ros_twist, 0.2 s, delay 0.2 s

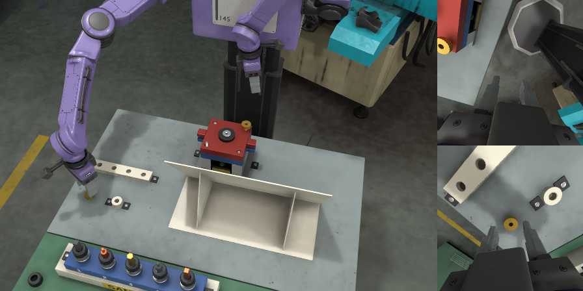R 631 -353 872, 0 0 -100, 50 87 0, 46. L 202 61 1004, -4 16 -99, -97 -25 0, 38. Base. Camera 1270 226 1975, -62 -17 -77, -26 97 0

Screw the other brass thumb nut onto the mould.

right_twist: {linear: {x: 0.009, y: 0.001, z: -0.087}, angular: {x: 0.00, y: 0.00, z: 0.00}}
right_gripper: {position: 0.046}
left_twist: {linear: {x: 0.000, y: 0.000, z: 0.000}, angular: {x: 0.00, y: 0.00, z: 0.00}}
left_gripper: {position: 0.038}
cmd_vel: {linear: {x: 0.000, y: 0.000}, angular: {z: 0.00}}
